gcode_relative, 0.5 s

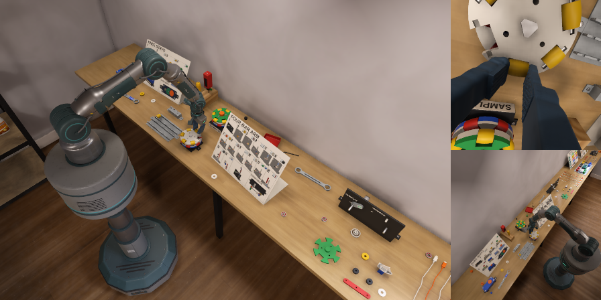R 361 -505 900, 14 9 -99, 79 59 17, 23. Base. Camera -943 -486 2235, 64 -9 -77, -16 -99 -1

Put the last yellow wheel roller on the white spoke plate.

G91 G1 X-0.1 Y-0.3 Z0.1 A0.3 B0.0 C0.0 S38.3
